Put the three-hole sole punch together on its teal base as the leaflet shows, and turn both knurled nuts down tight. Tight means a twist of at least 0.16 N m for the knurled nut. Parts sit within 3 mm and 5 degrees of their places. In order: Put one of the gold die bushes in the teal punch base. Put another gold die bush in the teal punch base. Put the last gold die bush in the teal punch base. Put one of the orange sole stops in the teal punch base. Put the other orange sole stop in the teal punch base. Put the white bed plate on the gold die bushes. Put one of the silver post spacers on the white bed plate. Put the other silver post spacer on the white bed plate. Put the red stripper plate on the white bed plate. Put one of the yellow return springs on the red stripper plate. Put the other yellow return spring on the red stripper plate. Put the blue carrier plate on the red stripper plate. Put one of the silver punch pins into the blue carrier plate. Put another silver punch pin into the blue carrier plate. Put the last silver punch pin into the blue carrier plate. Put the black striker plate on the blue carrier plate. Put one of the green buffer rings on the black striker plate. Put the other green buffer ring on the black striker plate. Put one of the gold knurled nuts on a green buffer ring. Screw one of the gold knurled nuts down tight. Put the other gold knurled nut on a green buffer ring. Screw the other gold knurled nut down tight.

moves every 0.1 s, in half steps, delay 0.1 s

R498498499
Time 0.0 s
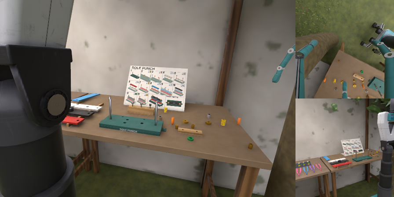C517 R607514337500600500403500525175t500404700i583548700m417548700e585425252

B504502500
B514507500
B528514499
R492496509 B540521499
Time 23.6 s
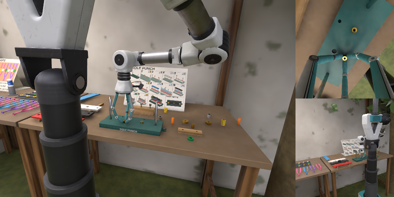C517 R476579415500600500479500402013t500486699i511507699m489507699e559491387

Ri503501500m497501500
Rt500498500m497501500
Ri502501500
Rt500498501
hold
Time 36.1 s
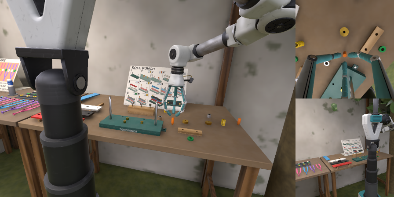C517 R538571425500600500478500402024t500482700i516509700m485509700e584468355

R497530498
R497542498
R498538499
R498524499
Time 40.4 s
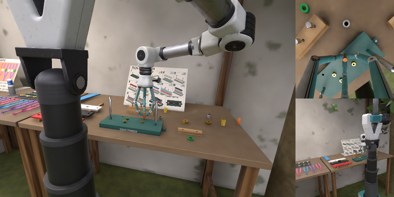C517 R500574426500600500504500400008t500490699i509506699m491506699e572480378

Rt500503499i495497498m505497498
Rt500499500i501500500m499500500
Rt500499500i501501500m499501500
Rt500498500i501501500m499501500
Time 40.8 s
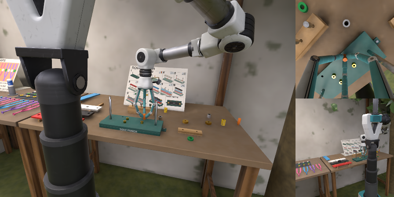C517 R500575426500600500504500400010t500489699i510506700m490506699e571480378

Rt500498500i502501500m498501500
Rt500495500i504502500m496502500
hold
hold
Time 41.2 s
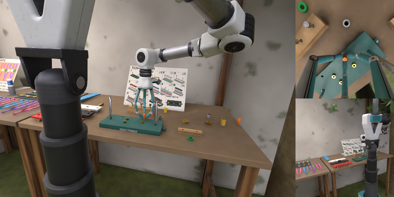C517 R500575426500600500504500400017t500486699i513508700m487508699e571480378

Rt500499500
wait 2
R498476499
R503456499t500499501i501500500m499500500
R531438501500502500500
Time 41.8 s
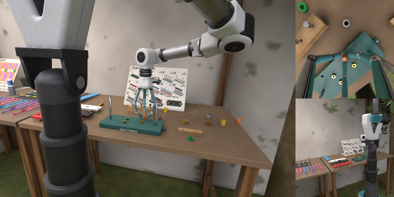C517 R500574426500600500504500400022t500483699i515509700m485509699e572479378

R567438500500504500500t500499500
R609448501500508500500
R638464501500510500500e554440409
R654478501500516500500e550440404
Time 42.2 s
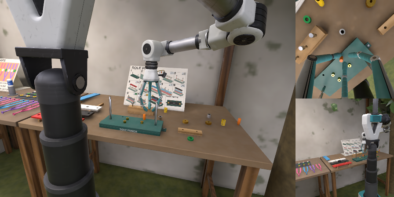C517 R510565426500600500502500400024t500481699i516509700m484509700e577474372

R660488503500518500500
R660494503500520500500
R663494502500522500500
R663494502501522498500
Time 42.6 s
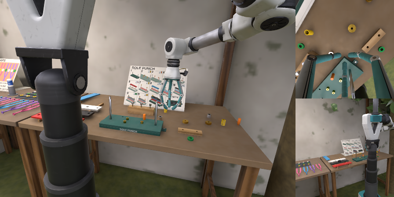C517 R536563427500600500493500400024t500481699i516509700m484509700e584465357

R663494502501522498500
R661496501501522498500
R663496502501522498500
R663496502501522498500
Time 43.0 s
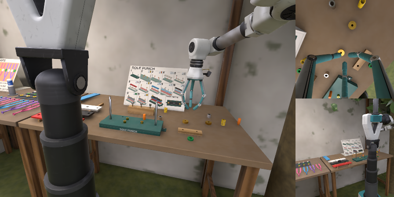C517 R564563428500600500480500402024t500481699i516509700m484509700e587460347

R663496502501522498500
R663496502501522498500
R661496501501522498500
R658500502501522498500e497506531
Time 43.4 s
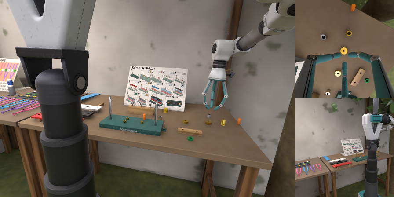C517 R591562429499600500467500405024t500481699i516509700m484509700e587459344

R654506501501520498500e492516545
R638518501501516498500e489522557
R614528500501512498500e484534561
R575538498
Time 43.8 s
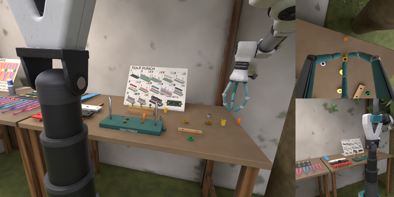C517 R618564429499600500457499410024t500481699i516509700m484509700e586461351

R540538500
R514528500
hold
hold
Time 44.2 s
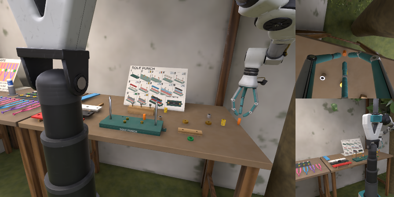C517 R628570429499600500454500411024t500481699i516509700m484509700e584466357

hold
hold
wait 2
R495494497
hold
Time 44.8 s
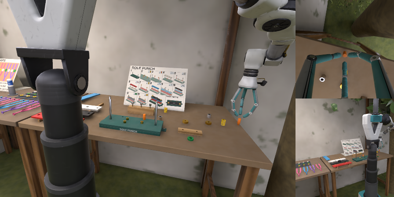C517 R628571430500600500454500411024t500481699i516509700m484509700e584466357

hold
hold
R496512500
R497528501498500499500
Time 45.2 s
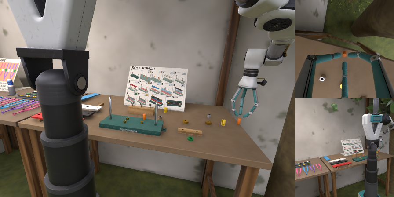C517 R628571430500600500454500411024t500481699i516509700m484509700e584466357

R496538500
R497536498
R497524498
R497510498
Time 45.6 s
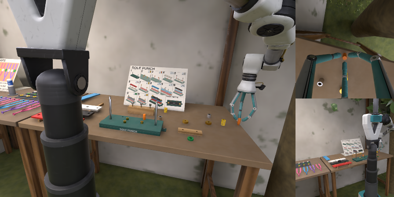C517 R628577430500600499454499411024t500481699i516509700m484509700e583469360

hold
Rt500502500i497498500m503499500
Rt500505500i495497500m505498500
Ri495497500
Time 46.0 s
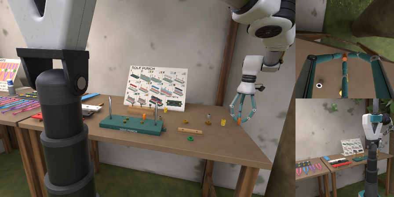C517 R628578430500600500454500411019t500484699i513507700m487508700e582470360

Rt500505500i495497500m504497500
Rt500505500i495497500m504497500
Rt500505500i495497500m504497500
Rt500503499i494497498m505497498
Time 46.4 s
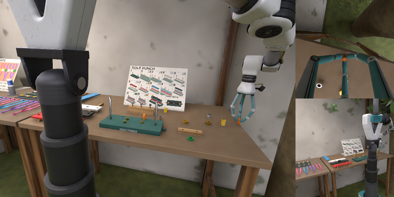C517 R628578430500600500454500411011t500488700i510505701m489506700e582470360

Rt500508497i488493494m512493495
Rt500513494i482489490m518490491
Ri482490491
hold
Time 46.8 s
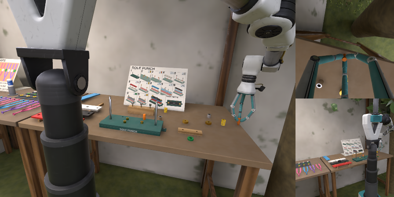C517 R628578430500600500454500411008t500489699i508505699m491505699e582470360

hold
R492474497
R482452498
R451430499
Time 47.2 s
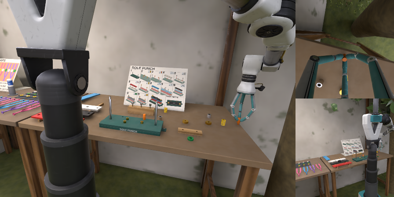C517 R628577430500600499454500411008t500489699i508505699m491506699e582470360

R412424500
R374436500
R351452502
R339472503
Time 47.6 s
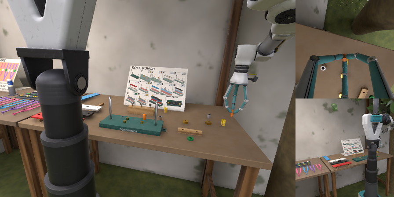C517 R614566430501600500454500411008t500489699i508505699m491506699e586462351

R334484503
R332490502
R332494502
R332494502
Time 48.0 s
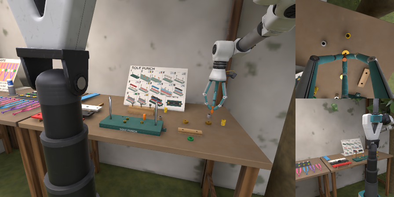C517 R587563431501600500454500411008t500489699i508505699m491506699e587460346

R331494503
R331494503e492512538
R334494503
R334494503
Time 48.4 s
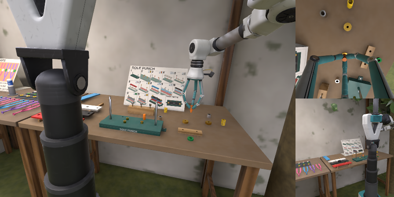C517 R559563431501600500454500411008t500489699i508505699m491506699e586462350

R334494503
R334494503
R332494502
R332494502e459538590
